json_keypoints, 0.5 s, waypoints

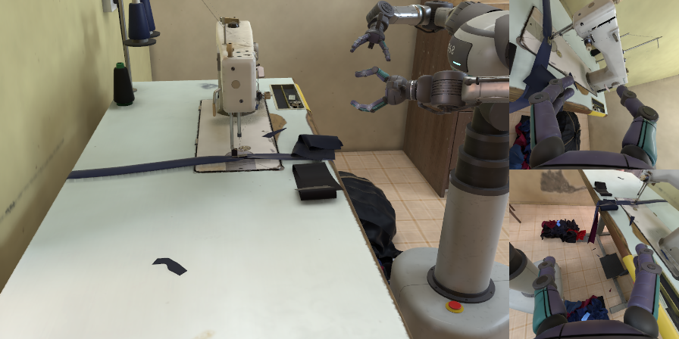R 269 -194 896, 34 83 -44, 93 -25 26, 83, tips 0 -50 96, 8 49 97, -8 49 97. L 403 215 920, 84 -52 -13, -15 -46 87, 47, tips 0 31 96, 8 -27 97, -8 -27 97. Camera 668 1215 1232, -5 -90 -43, -100 6 -1
{"right": {"points": [228.2, -294.0, 948.4, 221.1, -181.7, 882.2, 317.4, -206.9, 909.4], "thumb": [0.0, -49.8, 96.1], "index": [7.6, 49.0, 96.9], "middle": [-7.6, 49.0, 96.9]}, "left": {"points": [302.1, 277.5, 935.4, 398.0, 199.2, 949.0, 408.3, 230.0, 890.8], "thumb": [0.0, 30.9, 96.4], "index": [7.6, -27.0, 96.7], "middle": [-7.6, -27.0, 96.7]}}

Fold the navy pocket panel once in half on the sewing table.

{"right": {"points": [228.2, -294.0, 948.3, 221.1, -181.7, 882.0, 317.4, -206.9, 909.3]}, "left": {"points": [308.1, 245.0, 884.1, 418.4, 191.0, 878.0, 410.4, 206.8, 827.7], "thumb": [0.0, 23.1, 96.4], "index": [7.6, -20.4, 96.7], "middle": [-7.6, -20.4, 96.7]}}
